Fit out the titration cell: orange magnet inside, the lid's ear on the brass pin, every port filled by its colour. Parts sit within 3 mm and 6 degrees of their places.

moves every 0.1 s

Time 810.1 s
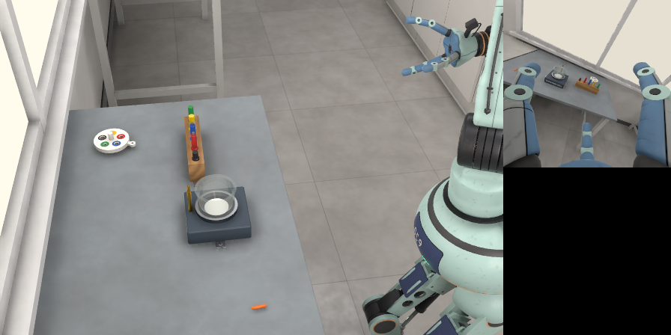C541 R602683574401507484485508598142t500418647i571541647m429541647e635610539

hold
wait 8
R499501499499500499500t500501500i499500500m501500500
R495504494496498497500t500512500i490494500m510494500
R490507488492496494500
R486510484489494491500t500511499i491495499m509495499
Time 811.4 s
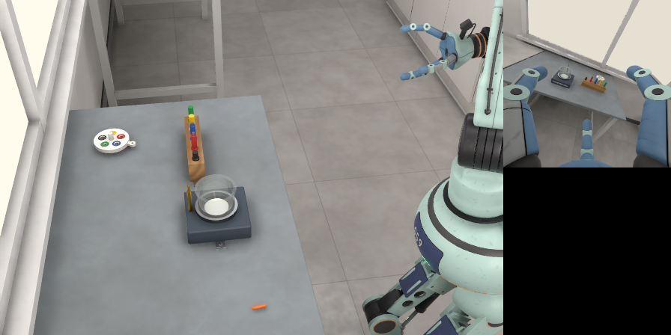C541 R600685571402510481483515597129t500428647i563536647m437536647e633610538

R485512481488493489500t500507499i491495499m509495499
R484513481488492488500t500506500i490495500m510495500
R484513480489491487500t500505500i490494500m510494500
R484512481490491487500t500506500i489494500m511494500
R483512481491491486500t500507500i490494500m510494500
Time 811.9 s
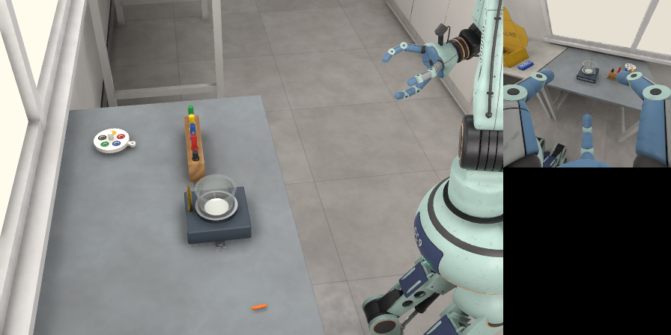C541 R590693559412527461475543587098t500439646i547528647m453527647e626608534

R484512481493490486500t500508500i490494500m510494500
R484512481494490486500t500508500i490494496m510494496
R484512482495490486500t500508500i490494493m510494493
R484512482495489485500t500509500i489494488m511494488
R484512482496488485500t500510499i489494489m511494489
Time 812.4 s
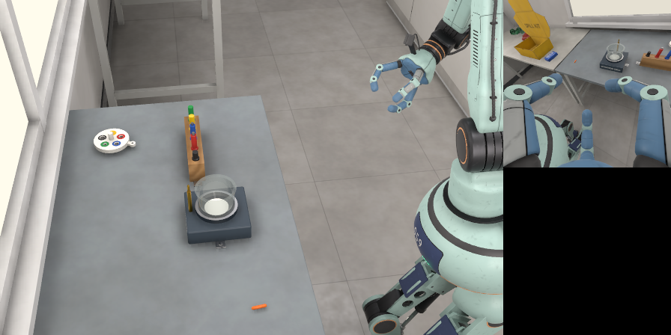C541 R582700548432543441473559576064t500452647i531518637m469518637e617607529

R484512482498488486500t500512494i490494493m510494493
R483512482499488487500t500512490i491494497m509494497
R483512481500488486500t500512488i490494499m510494499
R483512481501488486500t500511492i494496500m507496500
R483512481501488487500t500508496i495498500
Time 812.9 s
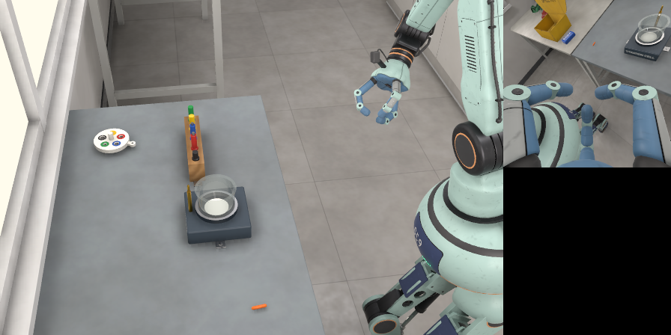C541 R573707538461557428473567569031t500470634i518510633m482510633e609608525

R483512480503487487500t500506498i496498500m504498500
R483513480504487487500t500505499
R481513478505487488500t500505500
R481513478506488488500t500507500
R481514477507488488500
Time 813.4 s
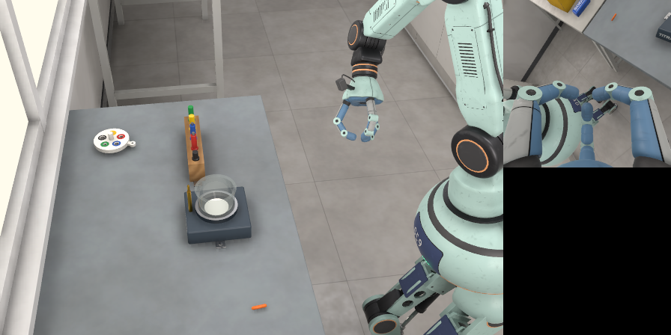C541 R565714527491568427473568568021t500478633i515509633m485509633e601609520

R480515477507488489500t500502500
R478516474509488490500t500501499i496498498m504498498
R477516473511489491500t500500499i500499500m500500499
R477518471512489492500t500502500i501500500m499500500
R476519469513490494500m498501501
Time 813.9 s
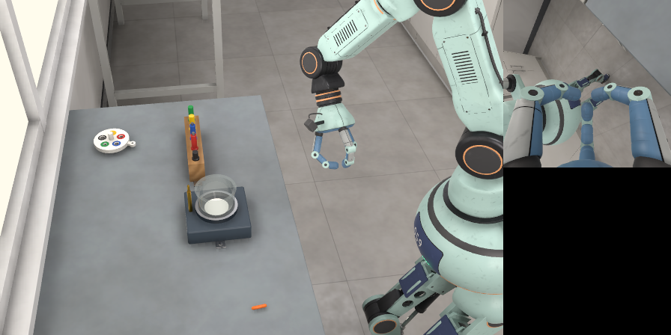C541 R553724512523580445469560574017t500482632i514508632m486508632e590612514

R473521466514491495500
R472522464515492496500
R471523462516494499500
R470524461516496501500
R471524461514498503500
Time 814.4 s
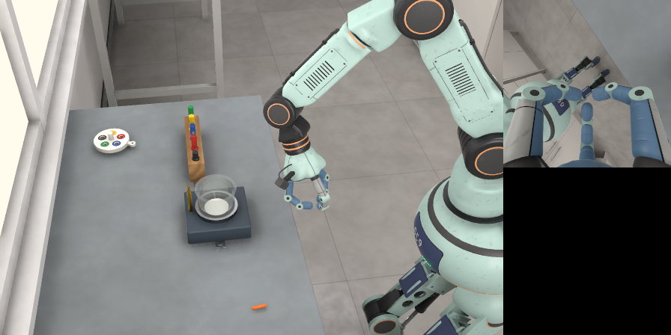C541 R539736494532590471462540584018t500483632i515508632m485508632e578617503

R471524461513499505500
R470524461513501507500
R471524462512503508500
R471525462510505509500
R471525462508506510500
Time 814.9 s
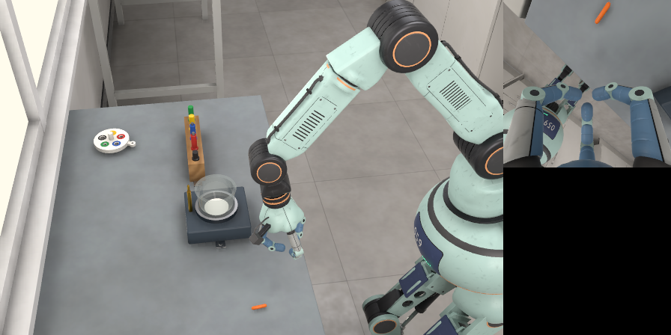C541 R521751471520598494463513592018t500483632i515508632m485508632e568626489

R471525462506507511500
R471526463504508512500
R474528467503508511500
R478529473502507510500
R487527484500504506500
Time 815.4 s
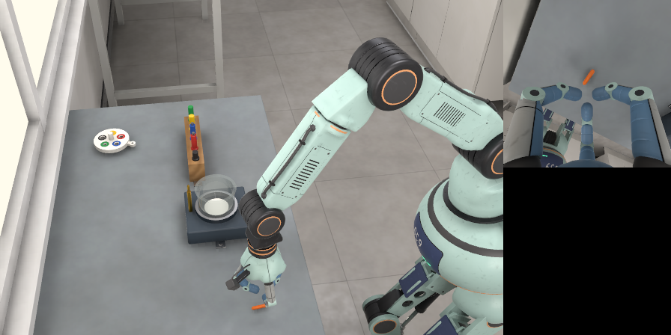C541 R507766453502600500473500596018t500483632i515508632m485508632e560638476

R494524494500502503500
R498513501
R500504502
hold
hold
hold
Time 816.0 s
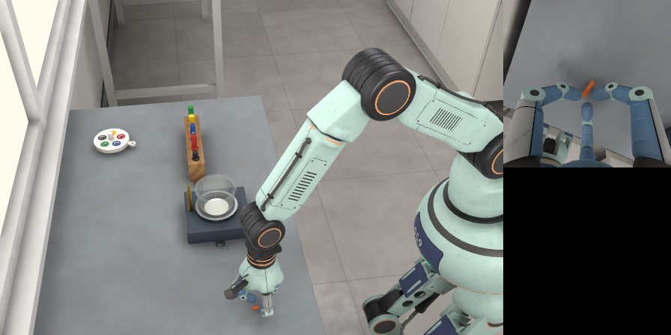C541 R506770453500600500474500597018t500483632i515508632m485508632e557642474

R499502500
R498505500
R498506501
R498505501
R499505500500501501500
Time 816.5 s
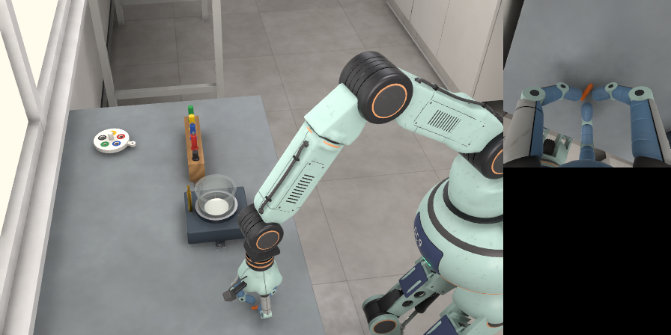C541 R505772453500600500474500597018t500483632i515508632m485508632e556643474

R500506500
R500506500
R500506500
R500505500
R500504500
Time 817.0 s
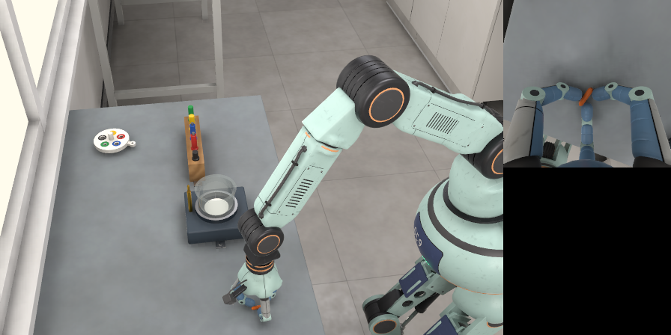C541 R505775453499600500475500597018t500483632i515508632m485508632e555645474

R500500500
hold
hold
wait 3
Rt500505500i496498500m504498500
hold
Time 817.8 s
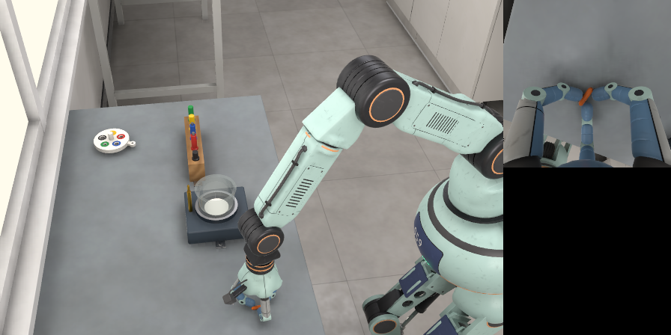C541 R505775453499600500475500597014t500485632i514508632m487508632e555645474

Ri496498500m504498500
R500501500t500499500i496498500m504498500
Ri496497500m504497500
Ri496497500m504497500
Ri496497500m504497500
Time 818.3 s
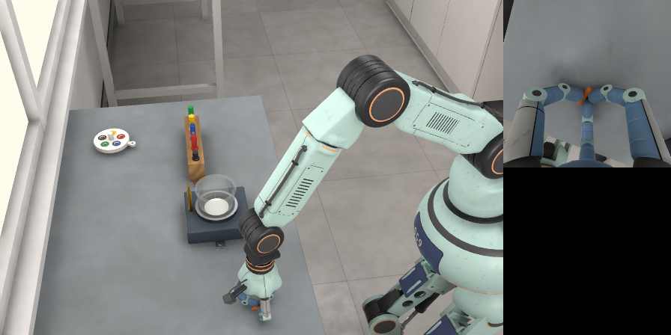C541 R505775453499600500475500597007t500485633i508505633m492505633e555645474

Ri496497500m504497500
Ri496497500m504497500
Rt500502499i498499498m502498498
Rt500504498i496498496m504497496
R500501499
Rt500505498i495497497
Ri495497497m505497497
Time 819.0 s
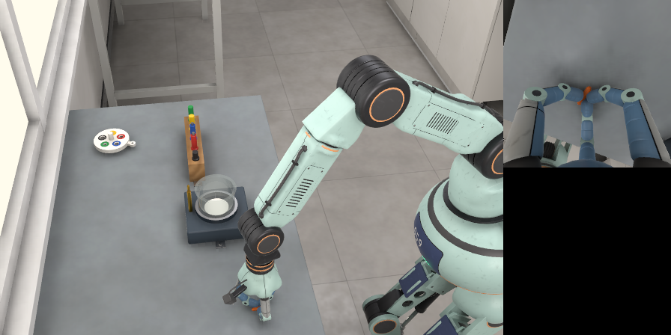C541 R505775453499600500475500597005t500485632i507504633m493504633e555645474

hold
hold
R500496500
R500492500
R500488500
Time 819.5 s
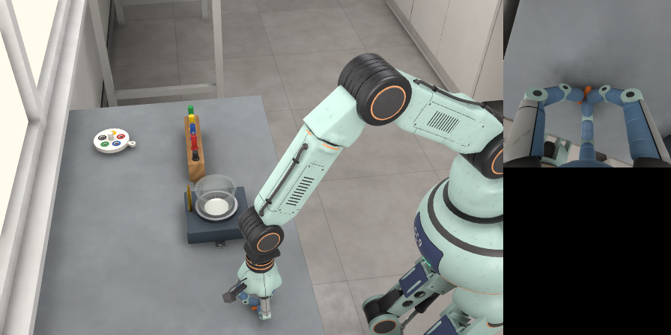C541 R505773453499600500475500597004t500486633i507504633m494504633e556644474

R500484502
R497476509500501500500
R493470517500503500500
R488468528500505500500
R485470537500506499500
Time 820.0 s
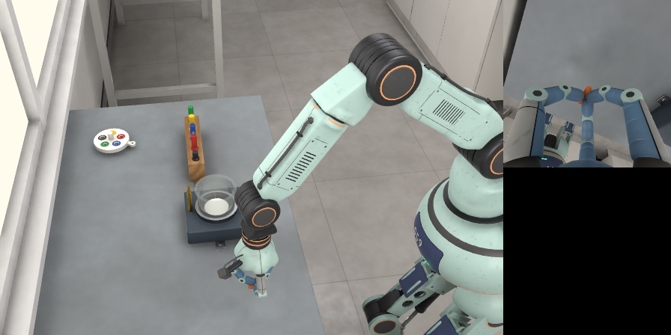C541 R502760460499600500479500598004t500486633i507504633m494504633e560636480

R484471540500507499500
R484472540500507500500
R483473542500507500500
R484477542500507500500
R482480544501508500500
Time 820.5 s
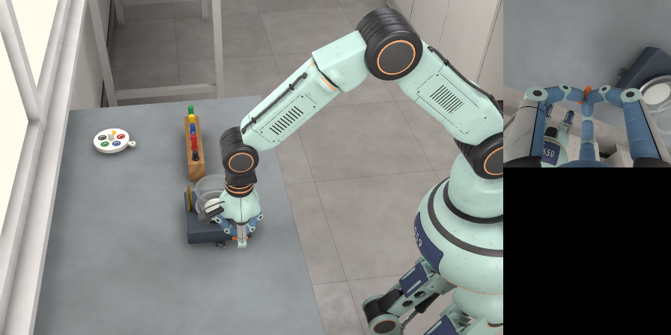C541 R494746480499600499491501600004t500486633i507504633m494504633e563631492

R482483545501508500500
R482487546500508500500
R481490547500508500500
R481492547501508500500
R482495546501508500500
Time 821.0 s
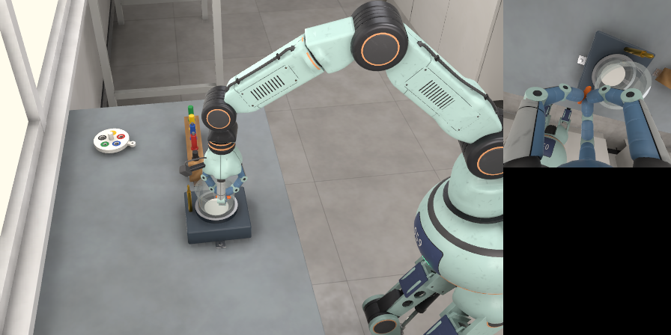C541 R484738508500600499507501600004t500486633i507504633m494504633e559633503

R485505539500507500500
R489514528500505500500
R494518515
R498517505501501501500
R500515500
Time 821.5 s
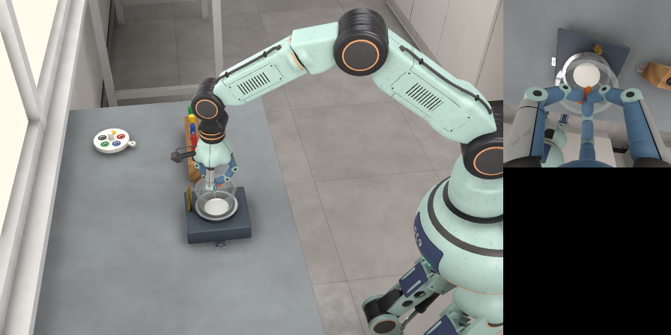C541 R479744521500600499515501599004t500486633i507504633m494504633e554640509

R500512499
R500507500
hold
hold
hold
Rt500503498i496498497m503497497
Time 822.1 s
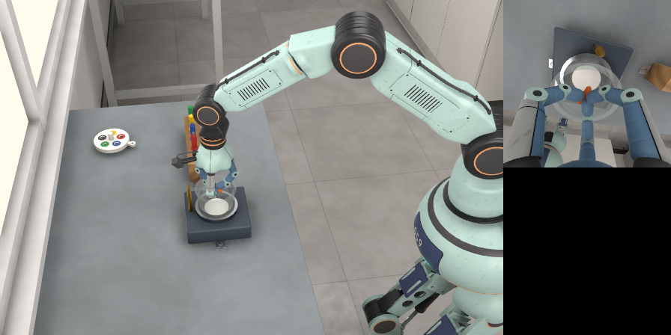C541 R479747521499600500515500599004t500486633i507504633m494504633e553641509

Rt500501499i500500498m499500498
Rt500499499i505503499m494503499
Rt500498500i507504500m493503500
Ri507504500m493503500
Ri504502501m496502501
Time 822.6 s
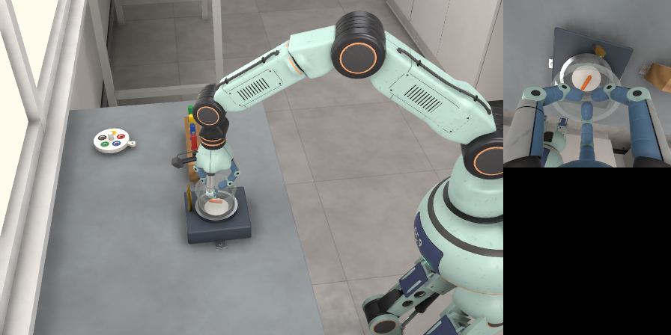C541 R479747521499600500515500599015t500484632i513508632m487507632e553641509

R500496500
R500489500
R500482500
R500477500
R500477500
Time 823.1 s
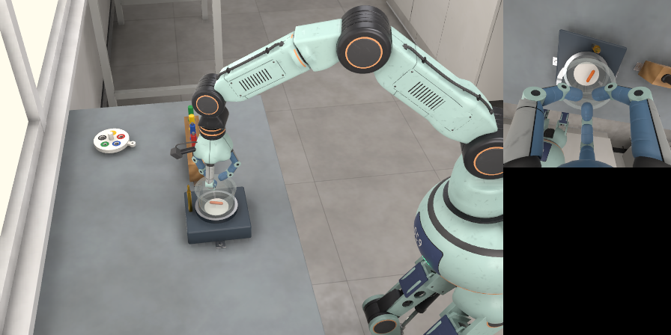C541 R479740521499600500515500599017t500484633i514508633m486508633e555638508

R500481500
R499487500
hold
hold
hold
B500499500
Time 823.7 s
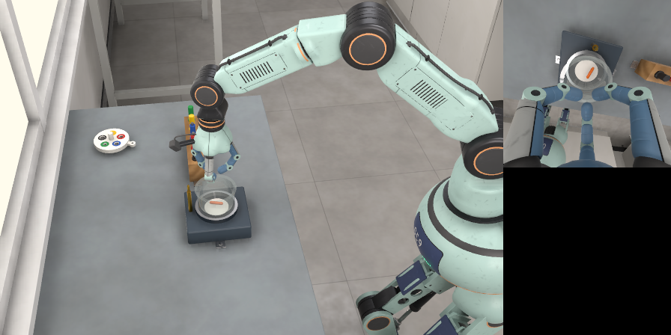C541 R479734521499600500515500599017t500484633i514508633m486508633e557636508

B500497501
R500500501 B500493503
B500488505
B500484506
R500500501 B500481507
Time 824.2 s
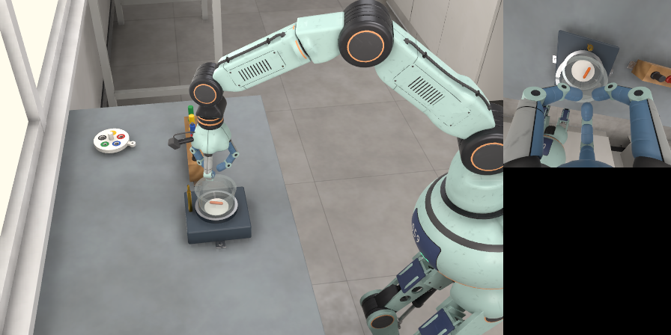C541 R477734524499600500514500599017t500484633i514508633m486508633e556636512

B500478509
B501474510
B501472511
B500469512
B500467513
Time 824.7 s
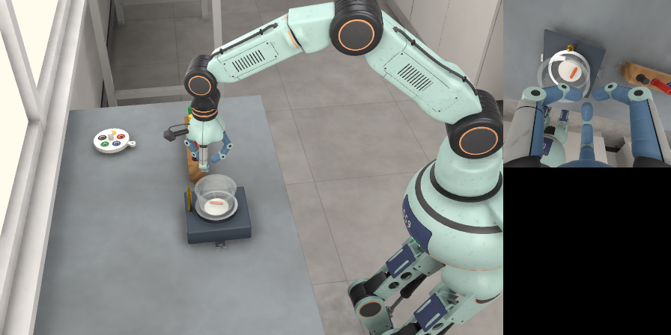C541 R474734532499600500510500599017t500484633i514508633m486508633e553636523

B500465513
B501463514
B501462514
B501462514
B500461515
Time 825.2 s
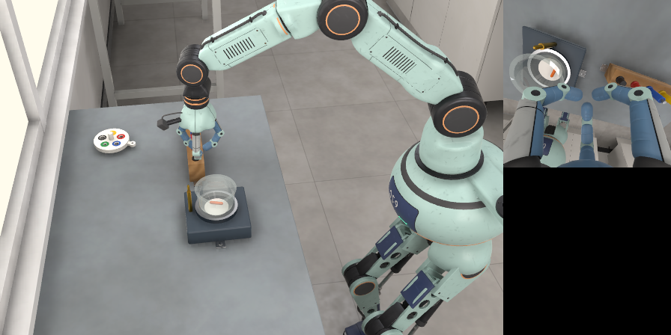C541 R468734544499600500505500600017t500484633i514508633m486508633e547636539

B500461516
B501463515
B501463514
B501464513
B500466513
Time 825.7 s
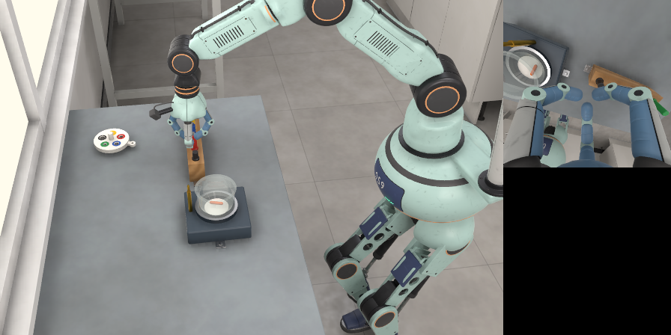C541 R461734555499600500500500600017t500484633i514508633m486508633e541636555

B500468513
B500471511
B501474510
B501476509
B500480508
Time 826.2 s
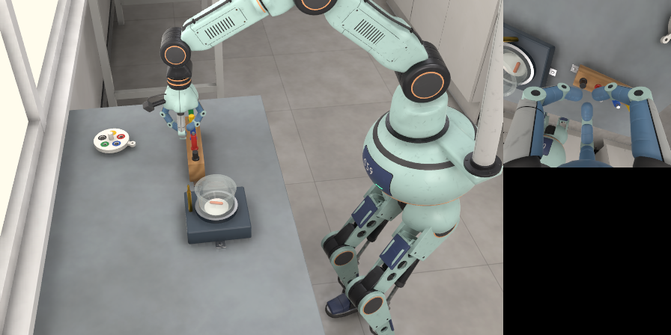C541 R456734563499600500495500600017t500484633i514508633m486508633e535636566

B500484506
B500487505
B500491504
B500495502
hold
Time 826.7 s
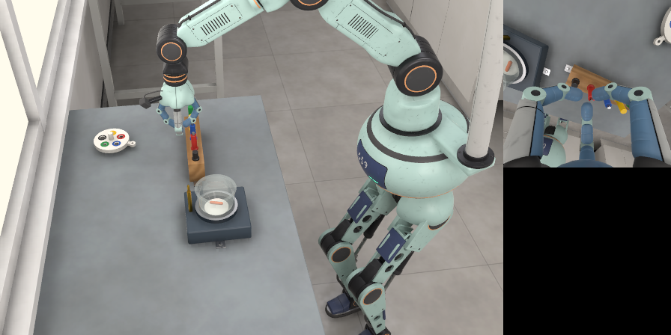C541 R453734567499600500494500600017t500484633i514508633m486508633e533636571

hold
hold
Rt500495504i504502504m496503504
Rt500480513i520511514m480511514
Rt500458516i536521516m464521516
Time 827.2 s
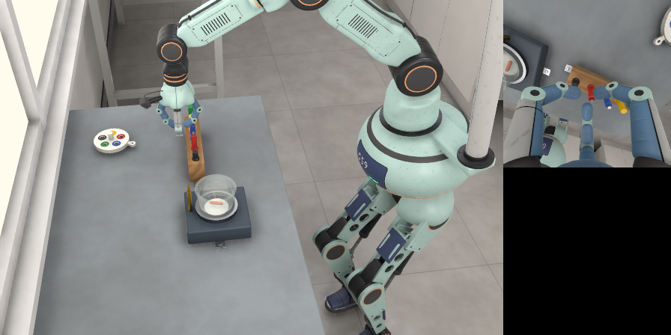C541 R453734567499600500494500600029t500478638i519511638m481511638e533636571

Rt500445510i546527510m454526510
Rt500455502i540523501m460523501
Rt500473497
hold
hold
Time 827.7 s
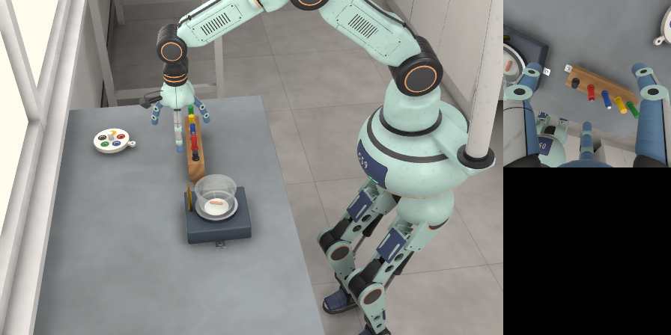C541 R453734567499600500494500600142t500419647i570540647m430540647e533636571

R498493501501500501500t500503499i498499499m502499499
R494488503502501502500t500515500i490494500m510494500
R485493508504502506500t500514500
R477503513506503509500t500511500i491495500m509495500
R473509515507504510500t500505499i492495499m509495499
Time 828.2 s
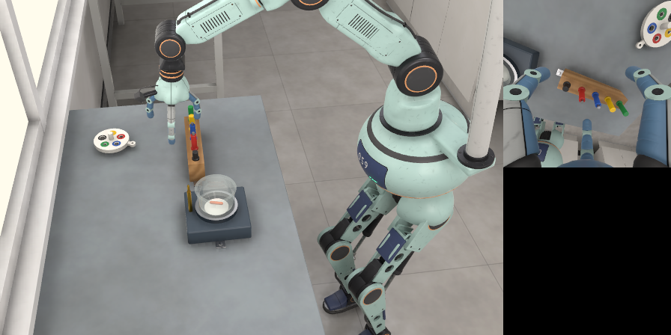C541 R449732569493600504496495600124t500432647i561535647m439535647e533637571

R471512516507504511500t500504499i491495499m509495499
R471512516507504512500t500504500i491495500m509495500
R471512517508504512500t500506500i490494500m510494500
R471512517508503511500t500507500i490494500m511494500
R471513516508503511500t500508500i490494500m510494500
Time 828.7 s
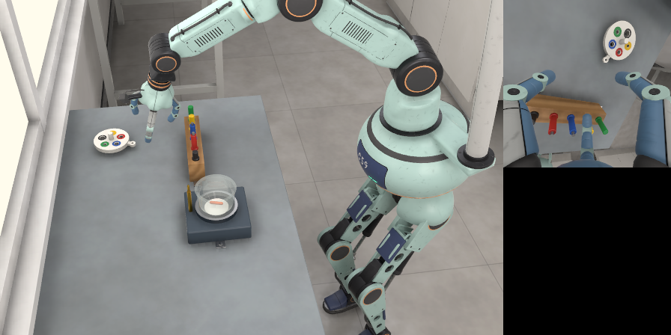C541 R431738580473594520507481598094t500441646i546526647m454526647e527644571

R471513516507504512500t500508500i490494500m510494500
R471513516507504512500t500508500i490494500m510494500
R472512516508503512500t500508500i489494500m510494500
R471512515508503512500t500511500i489494500m511494500
R471513515508504511500t500512500i489494500m511494500
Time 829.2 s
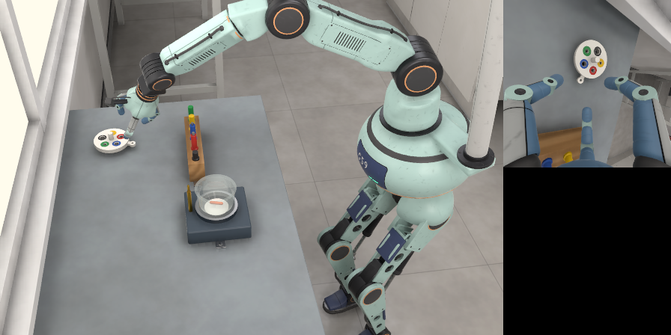C541 R415745589456583535519470594063t500454646i531518647m469518647e520656571

R471514516508504511500t500512500i489494500m511494500
R471513516508503512500t500512500i490494500m510494500
R472513516507503512500t500512500i495497500m505497500
R476517513506503510500t500512500i496498500m504498500
R482520510505502507500t500503500i497499499m502499499
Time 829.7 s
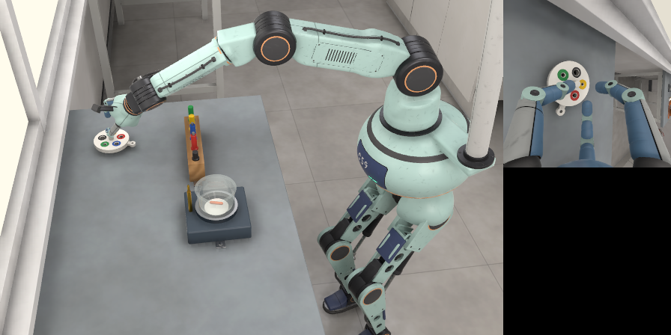C541 R400752598445568548532463587033t500473647i520511647m480511647e514674571

R490518506503501504500t500502499i493496498m507496498
R496514503502501503500t500504500i499499500m501499500
R499508501t500504499i497498499m503498499
Rt500506499i495497498m505497498
Rt500500501i501500500m499500500
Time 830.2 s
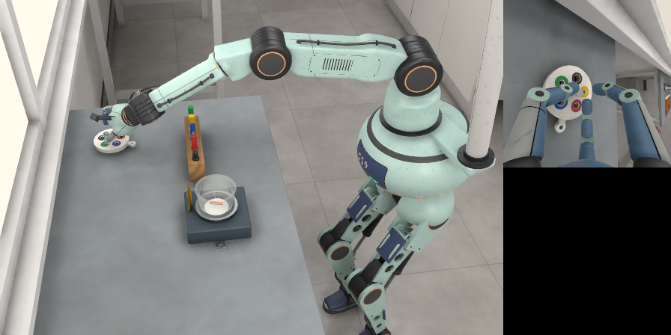C541 R397758600443564552535462586023t500478646i516509646m484509646e512682571

Rt500501501i503502501m497502501
R500501500
R499506500i503502501m497502501
R499512500
R499514500
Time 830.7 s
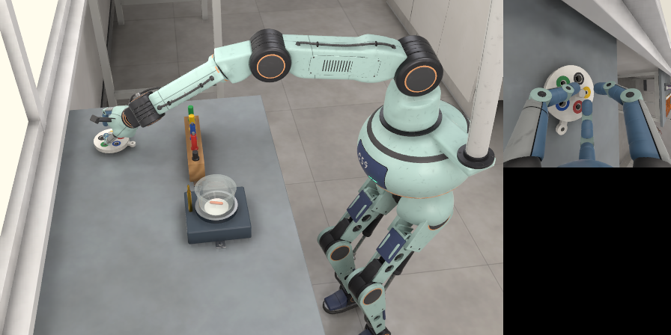C541 R397760600443564552535462586025t500479647i518510646m482510646e512685572

R499513500
R500507500
hold
R500500500
hold
